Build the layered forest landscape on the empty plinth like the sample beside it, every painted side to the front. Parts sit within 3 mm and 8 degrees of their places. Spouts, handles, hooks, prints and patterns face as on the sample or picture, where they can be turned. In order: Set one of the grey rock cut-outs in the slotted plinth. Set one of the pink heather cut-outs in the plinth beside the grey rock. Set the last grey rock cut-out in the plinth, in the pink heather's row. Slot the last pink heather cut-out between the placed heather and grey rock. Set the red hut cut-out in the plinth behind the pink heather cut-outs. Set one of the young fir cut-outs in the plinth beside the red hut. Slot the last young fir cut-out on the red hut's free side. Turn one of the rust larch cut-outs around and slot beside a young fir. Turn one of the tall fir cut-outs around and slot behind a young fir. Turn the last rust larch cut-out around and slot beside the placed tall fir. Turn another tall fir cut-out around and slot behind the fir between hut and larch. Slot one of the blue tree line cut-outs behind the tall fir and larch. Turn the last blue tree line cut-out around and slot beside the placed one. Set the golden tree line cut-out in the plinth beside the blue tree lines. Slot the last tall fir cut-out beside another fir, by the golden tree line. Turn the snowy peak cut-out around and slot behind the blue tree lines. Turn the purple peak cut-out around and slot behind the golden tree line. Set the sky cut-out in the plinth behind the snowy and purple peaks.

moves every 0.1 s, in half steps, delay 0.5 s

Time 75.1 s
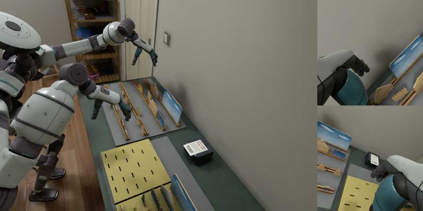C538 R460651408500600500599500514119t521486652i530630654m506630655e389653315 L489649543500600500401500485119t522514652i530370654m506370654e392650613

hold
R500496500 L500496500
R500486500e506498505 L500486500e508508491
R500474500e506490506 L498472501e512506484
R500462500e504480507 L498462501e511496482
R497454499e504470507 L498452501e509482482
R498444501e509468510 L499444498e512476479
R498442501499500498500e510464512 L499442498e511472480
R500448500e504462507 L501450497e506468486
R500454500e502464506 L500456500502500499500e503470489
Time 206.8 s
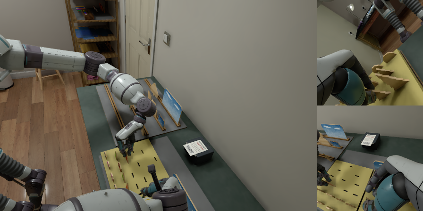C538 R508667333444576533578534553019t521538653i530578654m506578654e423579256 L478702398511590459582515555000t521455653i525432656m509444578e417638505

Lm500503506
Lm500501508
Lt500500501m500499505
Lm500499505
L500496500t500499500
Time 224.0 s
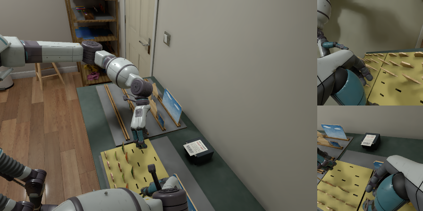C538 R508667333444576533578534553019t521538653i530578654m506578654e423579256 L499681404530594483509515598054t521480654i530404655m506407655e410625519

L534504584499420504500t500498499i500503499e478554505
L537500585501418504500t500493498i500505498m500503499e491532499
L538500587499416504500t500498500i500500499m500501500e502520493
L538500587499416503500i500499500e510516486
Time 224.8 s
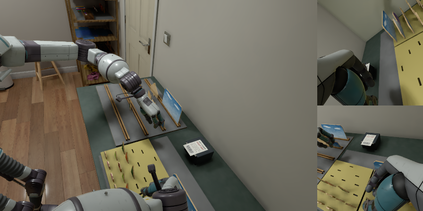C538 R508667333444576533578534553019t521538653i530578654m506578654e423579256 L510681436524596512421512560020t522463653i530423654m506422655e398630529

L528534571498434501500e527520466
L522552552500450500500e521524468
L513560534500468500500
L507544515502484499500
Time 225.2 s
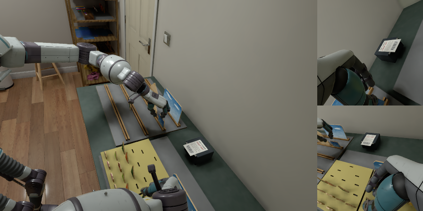C538 R508666333444576533578534553019t521538653i530578654m506578654e423578256 L517681454512597519401510507020t522463654i530422654m506422654e401633525

L500524506
L498512501
hold
hold
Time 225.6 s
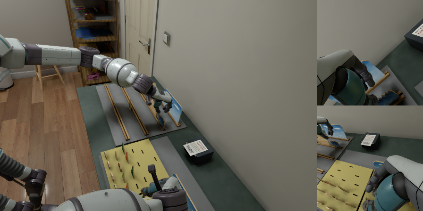C538 R508667333444576533577535553019t521538653i530578654m506578654e423579256 L522687468501598519408508462020t522463654i530422655m506422654e406637520

hold
L502500499501502502500
L504502501
L507516502500504500500
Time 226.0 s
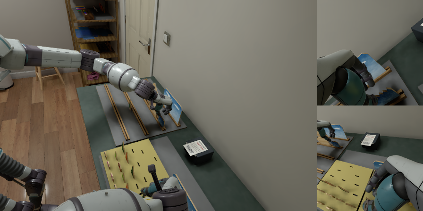C538 R508667333444576533578534553019t521538653i530578654m506578654e423579256 L523693470500598519411509456020t522463654i530422655m506422654e406640518

L507534502
L503550501500504500500
L502550499
L500544500e497512497
L500528500
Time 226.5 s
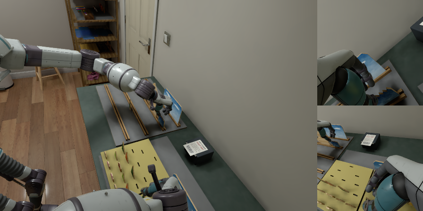C538 R508667333444576533578534553019t521538653i530578654m506578654e423579256 L523694470500598520410509457020t522463654i530422655m506422654e406640517

L501512502
hold
hold
hold
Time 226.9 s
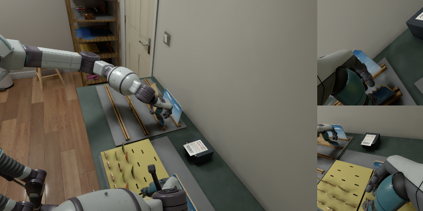C538 R508667333444576533578534553019t521538653i530578654m506578654e423579256 L524702470500598520409508459020t522463654i530422655m506422654e406643516

Lt500495500i500503500m500503500
Lt500493500i500505500m500505500
Li500505500
Lt500494500i500505500m500505500
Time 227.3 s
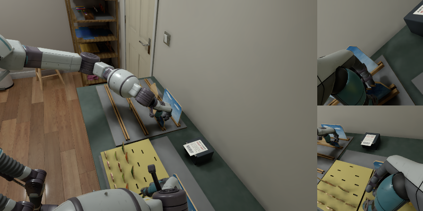C538 R508667333444576533578534553019t521538653i530578654m506578654e423579256 L524706470500598520409509459020t522463654i530422655m506422654e406644516

Lt500495500i500505500m500505500
Lt500495500i500505500m500505500
Lt500499500i500506500m500502500
Lt500497499i500501500
Lt500491497i500504498m500502499
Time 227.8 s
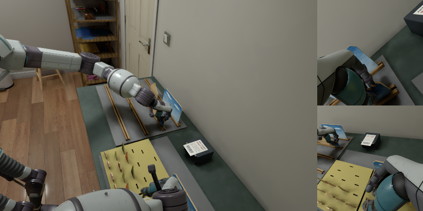C538 R508667333444576533578534553019t521538653i530578654m506578654e423579256 L524706470500598520409509459010t522457654i530426655m506426654e406644516

Lt501484495i500507497m500504498
Lt502482493i499510495m500506497
Lt502483494i499510496
L500496500t502483494i499511496
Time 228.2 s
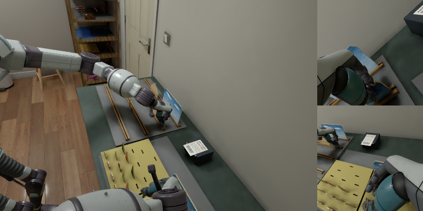C538 R508667333444576533578534553019t521538653i530578654m506578654e423579256 L524706470500598520409509459003t522454654i530431655m506430655e406644516

L500488500
L499470498
L496448493
L487432479
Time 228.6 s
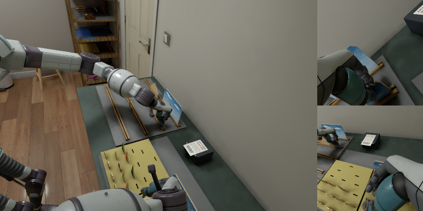C538 R508667333444576533577534553019t521538653i530578654m506578654e423579256 L524706470500598520409509459000t522452653i530432655m505430655e406644516

L473432460e508476504
L456448432e511484496
L439468406500498500500e514500485
L427490387e519516473
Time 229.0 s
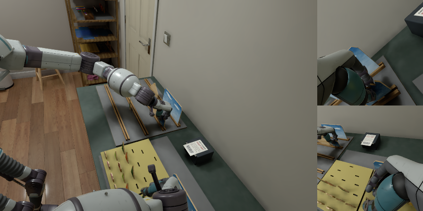C538 R508667333444576533577534553019t521538653i530578654m506578654e423579256 L524703470500598520409509459000t521452653i529432655m505431654e406643516

L421498380e522522464
L420502378e526524456
L419500374e531524446
L420504378e533526439
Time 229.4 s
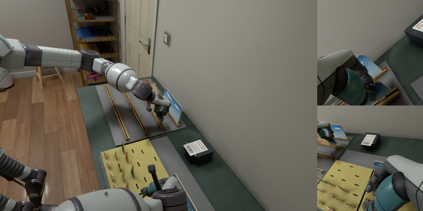C538 R508667333444576533577534553019t521538653i530578654m506578654e423579256 L519690463501598520409509459000t521452653i529432655m505431654e407639517

L424502385501498502500e535526437
L437506405
L452512427
L471524455
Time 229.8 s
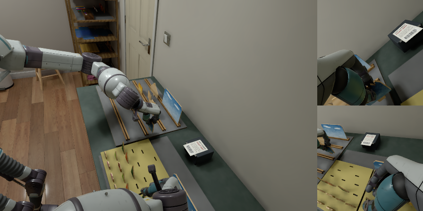C538 R508667333444576533577534553019t521538653i530578654m506578654e423579256 L504689440501598520410510458000t521452653i529432655m505431654e410643511

L487538479501500502500
L494542495
L497532499
L499516498
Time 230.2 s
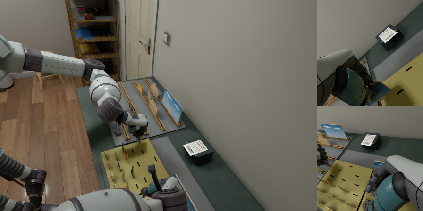C538 R508667333444576533577535553019t521538653i530578654m506578654e423579256 L489689417501598520410510458000t521452653i529432655m505431654e416648500

hold
L500502500
hold
hold
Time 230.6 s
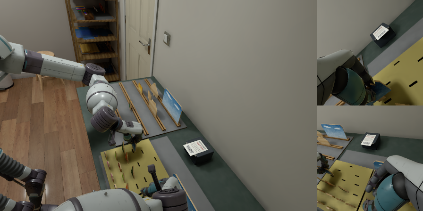C538 R508667333444576533577534553019t521538653i530578654m506578654e423579256 L485695411500598520410509457000t521452653i529432655m505431654e417653496

hold
L497506497501502497500e502494499
L496510495503502495500
L497512497503502495500
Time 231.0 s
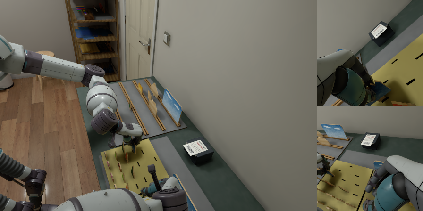C538 R508667333444576533578534553019t521538653i530578654m506578654e423579256 L485697411500598520410509458000t521452653i529432655m505431654e416654495

L499512498
L500512500
L500512500
L500516500
L500518500
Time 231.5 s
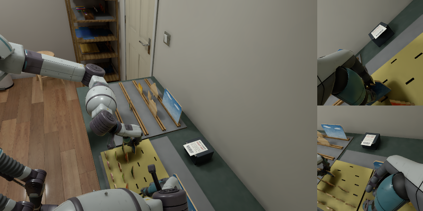C538 R508667333444576533578534553019t521538653i530578654m506578654e423579256 L485699411503598521410511458000t521452653i529432655m505431654e416653496

L500512500
hold
hold
Lt501488496i500508497m501505498
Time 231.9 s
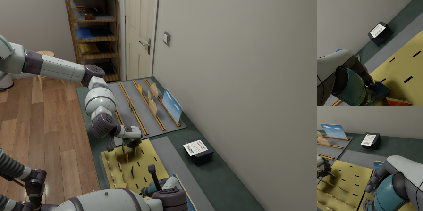C538 R508667333444576533578534553019t521538653i530578654m506578654e423579256 L485701411503598522410512459000t521452653i529432655m505431654e416655495

Lt500496499i500503499m500502499
Lt500501500i500499500m500499500
hold
L500502500i500499500m500499500
Lt500501500i500499500m500499500
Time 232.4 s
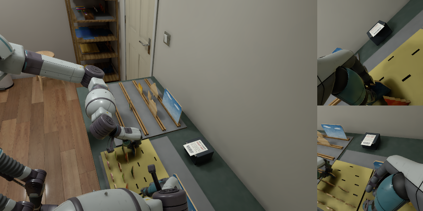C538 R508667333444576533578534553019t521538653i530578654m506578654e423579256 L485703411503598521410512459000t521452653i529432655m505431654e415656495

Lt500503500i500497500m500497500
Lt500508500i500493500m500493500
Lt500508500i500493500m500493500
hold
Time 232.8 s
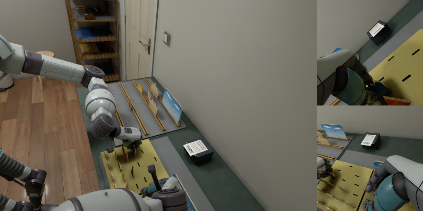C538 R508667333444576533578534553019t521538653i530578654m506578654e423579256 L485703411503598521410512459003t521454654i529430655m505430654e415656495

hold
hold
L500498500
L500492500
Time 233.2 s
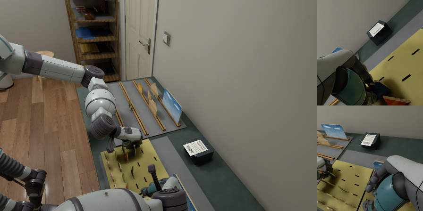C538 R508667333444576533578534553019t521538653i530578654m506578654e423579256 L485703411503598521410512459013t521459653i529425655m505425654e415656495

L500482500
L501462502
L502444508e511470509
L504440526503502501500
L508450552
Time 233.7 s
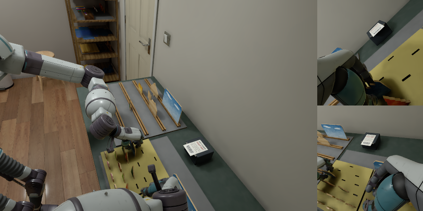C538 R508667333444576533578534553019t521538653i530578654m506578654e423579256 L485703411503598521410512459020t521462653i529422655m505421655e415656495

L510472587503502503500
L517488614505504503500e455468583
L520498636506504505500e443462593
L522498644506504505500e437460593
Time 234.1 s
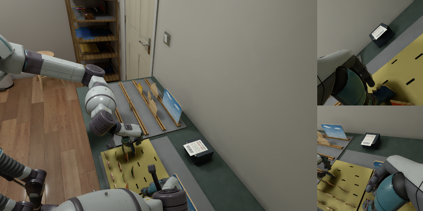C538 R508667333444576533577534553019t521538653i530578654m506578654e423579256 L485696411503598521410512459020t521462653i529422655m505421655e416653496

L520500645506504505500e431464589
L520500645506504505500e431466580
L522500644507504502500e430466572
L522500644507504502500e432466565
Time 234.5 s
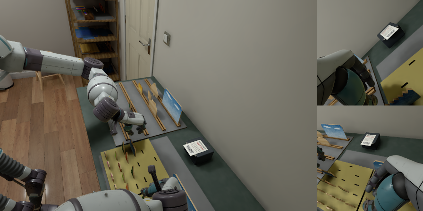C538 R508667333444576533578534553019t521538653i530578654m506578654e423579256 L487690427502597524409512461020t521462653i529422655m505421654e411646508

L520500645505506503500e434468558
L520500645505506503500e438470551
L520498645507504502500e441470546
L520498645507504502500e447472538
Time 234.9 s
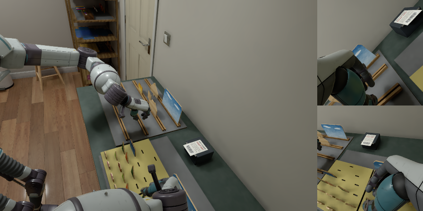C538 R508667333444576533578534553019t521538653i530578654m506578654e423579256 L491690456500596528407510464020t521462653i529422655m505421654e398639525

L520502645507504502500e449476533
L521500642507504502500e456478528
L517502629505504503500e465482521
L516506610504504501500e474486517
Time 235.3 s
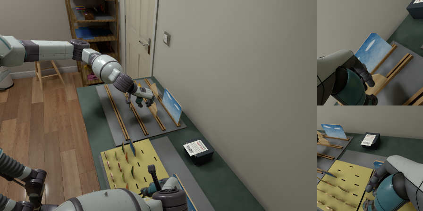C538 R508667333444576533578534553019t521538653i530578654m506578654e423579256 L495690486498595532406509468020t521462653i529422655m505421655e385632538

L512510578504504499500e482494510
L507520548
L504518520
L502514506502500499500
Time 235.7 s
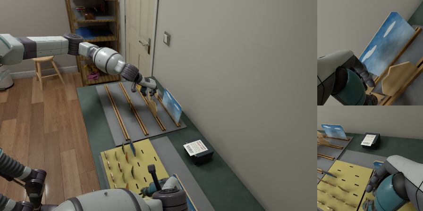C538 R508667333444576533578534553019t521538653i530578654m506578654e423578256 L500689515497593537405509471020t521462653i529422655m505421655e375627544

hold
L500504500
L500500500
hold
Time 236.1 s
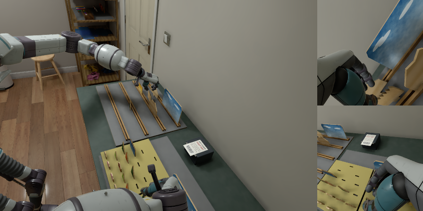C538 R508667333444576533578534553019t521538653i530578654m506578654e423579256 L502692533497592539404509474020t521462653i529422655m505421655e371626546

hold
L501500497
L501502496
L501516496
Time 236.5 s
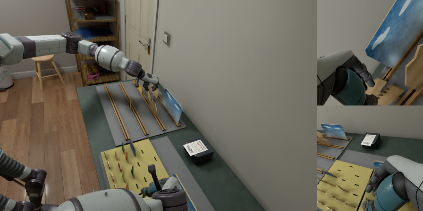C538 R508667333444576533578534553019t521538653i530578654m506578654e423579256 L502693534498592540404509474020t521462653i529422655m505421655e371626546

L501534496
L501550497
L502552499
L500544500
L499528498500502500500
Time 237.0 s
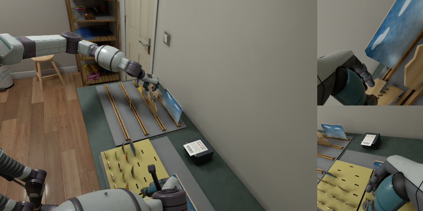C538 R508667333444576533578534553019t521538653i530578654m506578654e423579256 L502694533498592540404509474020t521462653i529422655m505421655e372626546

hold
L500504500
hold
hold
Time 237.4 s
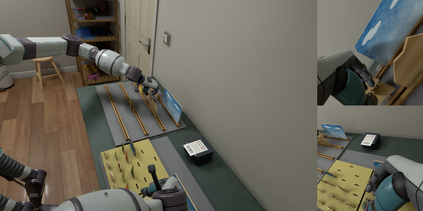C538 R508667333444576533578534553019t521538653i530578654m506578654e423579256 L503703533497592540404509474020t521462653i529422655m505421655e373630545

hold
Lt500495500i500504500m501504500
Lt500494500i500506500m501505500
Lt500494500i500506500m500505500
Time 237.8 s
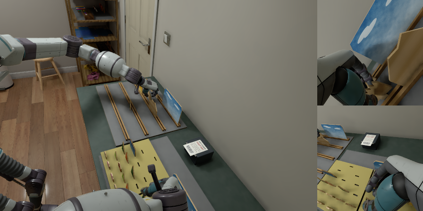C538 R508667333444576533578534553019t521538653i530578654m506578654e423579256 L503706533498592540404509474020t521462653i529422655m505421655e373631544

Lt500495500i500506500m500505500
Lt500495500i500506500m500505500
Lt500495500i500507500m500505500
Lm500505500
Lt500496498i500504498m500501499
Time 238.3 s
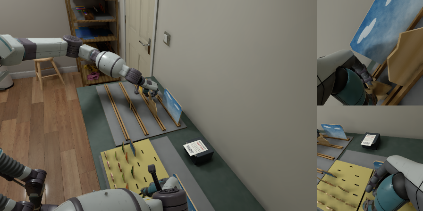C538 R508667333444576533578534553019t521538653i530578654m506578654e423579256 L503706533498592540404509474014t521459654i529425655m506425655e373632544

Lt501489496i500507497m500502498
Lt502483494i500510496m500503498
L500496500t502482494i500511496m500505498
L500490500
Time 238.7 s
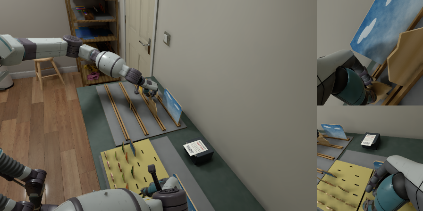C538 R508667333444576533578534553019t521538653i530578654m506578654e423579256 L503706533498592540404509474003t521454654i529432656m506430655e373631544

L499472498e499484504
L499450496500502500500e496474508
L498426482500510500500
L496414459500524500500
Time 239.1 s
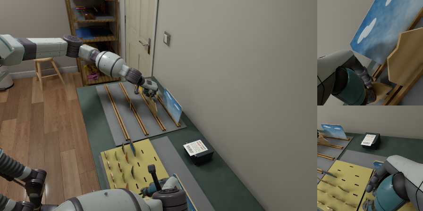C538 R508667333444576533578534553019t521538653i530578654m506578654e423579256 L503706533498592540404509474001t521453653i530433655m506431654e373632544

L492418433498540501500
L490430409498556501500
L487456391500568500500e474470517
L487480378500576500500
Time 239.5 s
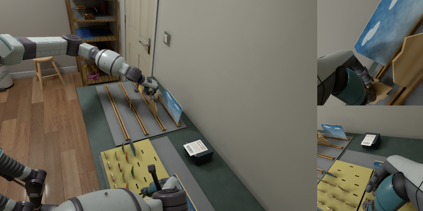C538 R508667333444576533577534553019t521538653i530578654m506578654e423579256 L503701532498592540404509475000t521453653i530433655m505431655e372629545

L487494376499578503500
L488500374499580503500
L490502375498580501500
L490502375496580501500
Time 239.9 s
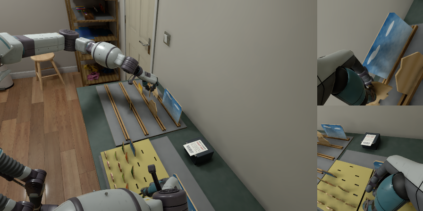C538 R508667333444576533577534553019t521538653i530578654m506578654e423579256 L502684520508592539400509500000t521453653i530433655m505431655e368623548

L491502377496578501500e538492486
L492500381496576501500e550500478
L492502381498576501500
L493502378499578503500
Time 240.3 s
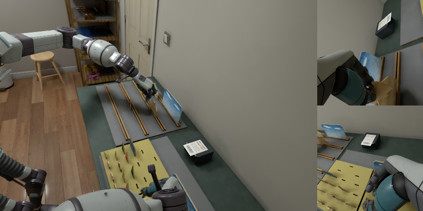C538 R508667333444576533578534553019t521538653i530578654m506578654e423579256 L500681495526591531414508551000t521453653i530433655m505431655e366620550

L493502377499580503500
L494500374499580503500e592536438
L494504374499580503500e600534425
L496502373499580503500e607528412
